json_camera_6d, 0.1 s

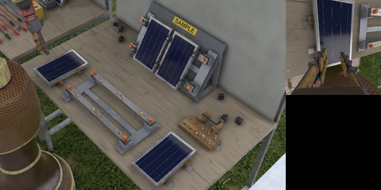R -530 -240 2059, 28 85 44, 61 20 -77, 33. Base. Camera 1475, 0 -69 -73
{"arm": {"position": [-0.530, -0.240, 2.059], "rotation": [0.745, -0.481, 0.462, 0.606, 0.197, -0.771], "gripper": 0.033}, "base": [0.000, 0.000, 0.000]}

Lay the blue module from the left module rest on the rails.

{"arm": {"position": [-0.531, -0.245, 2.066], "rotation": [0.745, -0.483, 0.459, 0.582, 0.135, -0.802], "gripper": 0.033}, "base": [0.000, 0.000, 0.000]}
